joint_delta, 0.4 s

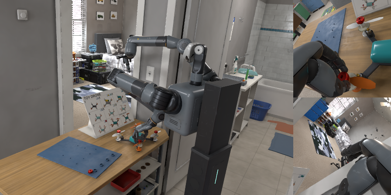R joints 141 21 -134 58 -75 70 -110, 685 -26 470, 24 -36 -90, 86 -36 37, 96, tips 17 -13 122, 29 106 123, 6 107 125, -18 107 121. L joints 97 37 -113 129 -115 91 -10, 316 121 84, 2 0 -100, -60 -80 -1, 15, tips 16 -32 123, 25 -64 124, 6 -64 124, -13 -40 63. Torso joints 635. Base. Camera -689 1024 828, 70 -64 -32, -65 -75 8

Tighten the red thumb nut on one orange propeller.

R500500500501500500500500t500500500i500500500m500500500r500500500 L515500486523465485470485t505465482i498522492m500520491r500500496 B500500500
